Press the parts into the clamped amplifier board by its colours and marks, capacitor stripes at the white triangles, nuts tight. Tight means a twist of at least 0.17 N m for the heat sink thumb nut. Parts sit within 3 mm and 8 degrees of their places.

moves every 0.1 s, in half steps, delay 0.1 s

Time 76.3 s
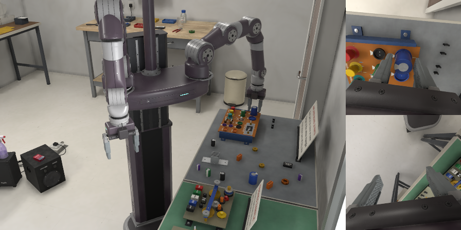C528 R453674504500600501591500540094e449550526 L614716668500600501590500457046e592592653

L498444489
L499442477
L501452457
L501466440
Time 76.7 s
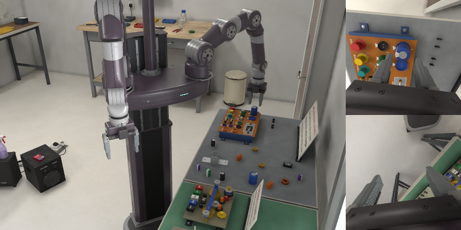C528 R453674504500600501591500540094e449550526 L614704664501600501590499457046e590581648

L502482425
L502492415
L504498410
L502500408
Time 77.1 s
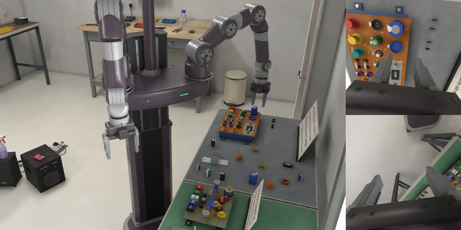C528 R453674504500600501591500540094e449550526 L614701648501600501590500457046e594577636

L500500407
L500498407
L502498408
L502500408
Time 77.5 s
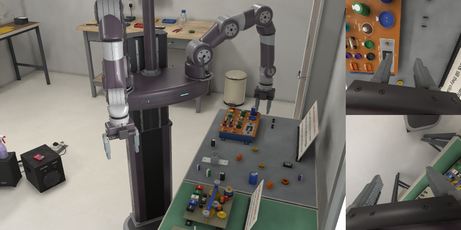C528 R453674504500600501591500540094e449550526 L615701627501600501590500457046e597575622

L502500408
L502498408
L501498409
L501500409
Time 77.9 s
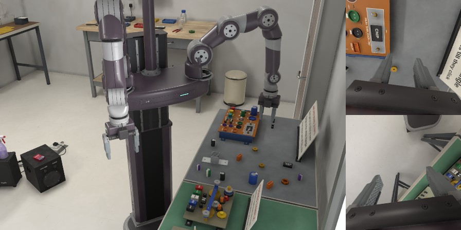C528 R453674504500600501591500540094e449550526 L615701607500600501590500457046e598575606

L502500408
L502498408
L502498408
L502500408
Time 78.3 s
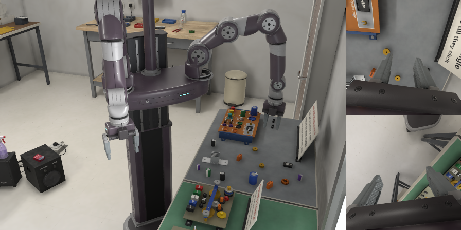C528 R453674504500600501591500540094e449550526 L616701587501600501590500457046e596576590

L501504409
L501510409
L502520408
L502532408
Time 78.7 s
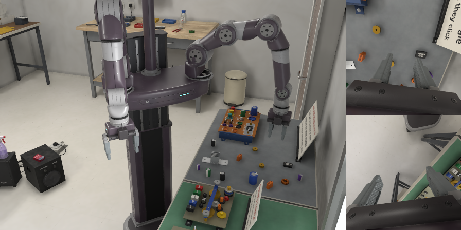C528 R453674504500600501591500540094e449550526 L616703567500600501590500457046e594581576

L504544410
L505554409
L504560410
L503560412
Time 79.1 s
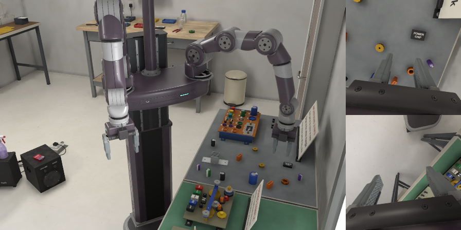C528 R453674504500600501591500540094e449550526 L617714547500600501590500457046e592595563

L502550422
L502540437
L501526457
L501516476
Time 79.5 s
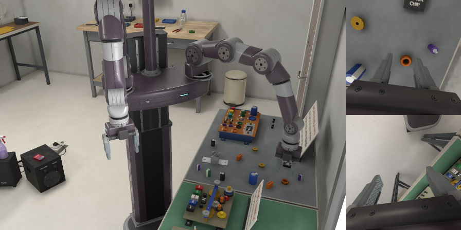C528 R453674504500600501591500540094e449550526 L617724531500600501590500457046e589608556

L501508490
hold
hold
L498498501
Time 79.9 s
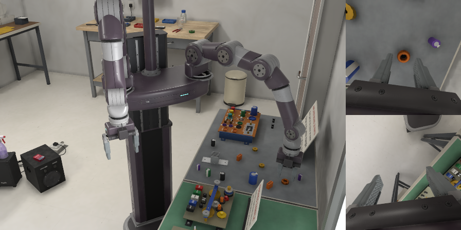C528 R453674504500600501591500540094e449550526 L617726529500600500590500457046e588610555

hold
hold
hold
L501498502
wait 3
L498502501
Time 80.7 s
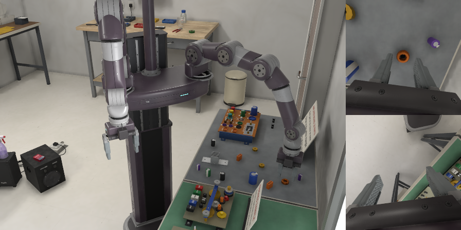C528 R453674504500600501591500540094e449550526 L617726529500600500590500457046e589610556

L499510503
L499518503
L499522503
L498518501
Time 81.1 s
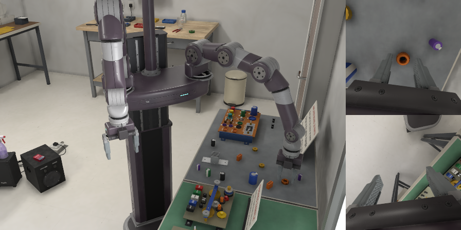C528 R453674504500600501591500540094e449550526 L617730529500600500590500457046e589614556

L498510501
hold
L498500501
hold
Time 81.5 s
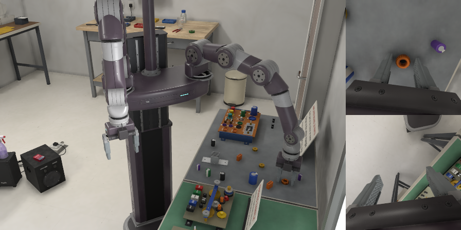C528 R453674504500600501591500540094e449550526 L617732529500600500590500457046e589616556

hold
L498496501500500500460
L498496501500500500460
L498498501500500500460
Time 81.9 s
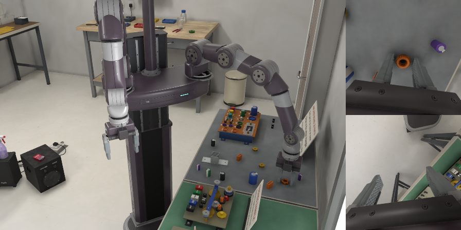C528 R453674504500600501591500540094e449550526 L617731529500600500590500457028e589616556

hold
L499496503
L499488503
L498474501
L496452505
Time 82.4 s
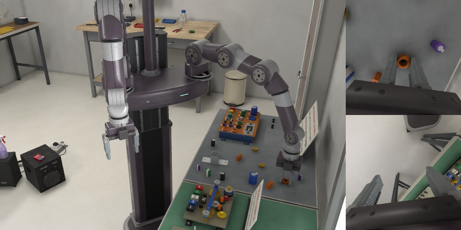C528 R453674504500600501591500540094e449550526 L617730529500600500590500457028e589613556

L497434509
L492426529
L488426551
L482436576
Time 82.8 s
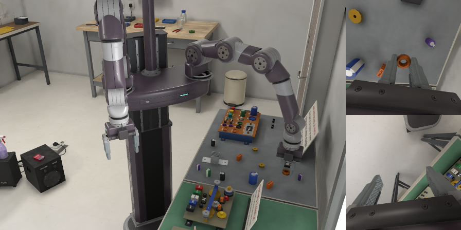C528 R453674504500600501591500540094e449550526 L617716533501600500590499457028e589596559

L478450595
L476472603
L474490607501500502500
Re501500502 L475498609e526476555
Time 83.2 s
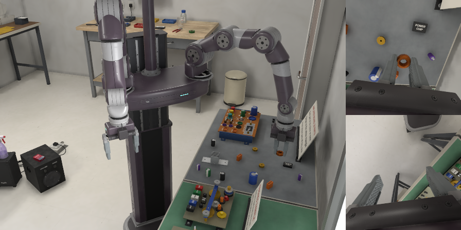C528 R453674504500600501591500540094e449550526 L613707553501600500590499457028e591584570

L475498609
L475498609
L475500609
Re502500499 L475500609e509496580
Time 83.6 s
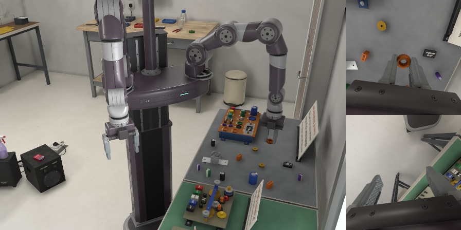C528 R453674504500600501591500540094e449550526 L608707577500600500590499457028e597580585

Re501500497 L477498605e490498587
L477496605
L478496607
L480498608
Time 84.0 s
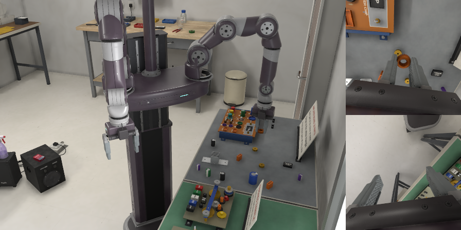C528 R453674504500600501591500540094e449550526 L603707600500600499590499457028e595580604

L479498611
L479496611
L480496608
L480502608
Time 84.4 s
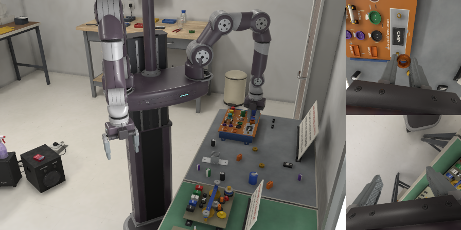C528 R453674504500600501591500540094e449550526 L599707623500600499590499457028e590580625

L478510610
L480524601
L484534589
L490530566
